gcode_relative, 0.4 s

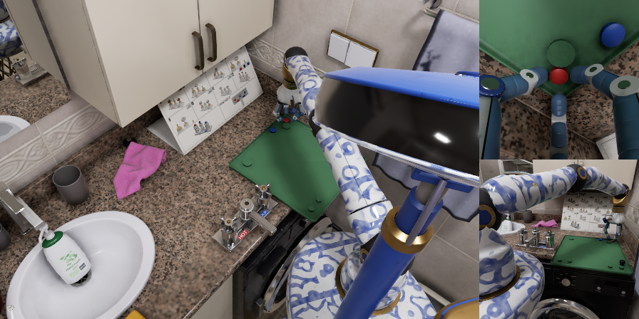R 715 -19 33, 2 0 -100, 68 74 2, 28, tips 0 -22 146, 19 11 147, -20 11 147. Base. Camera -260 428 1071, 61 -17 -77, -26 -97 1

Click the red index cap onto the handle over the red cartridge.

G91 G1 X0.4 Y-0.1 Z-12.3 A0.0 B0.4 C0.0 S28.2
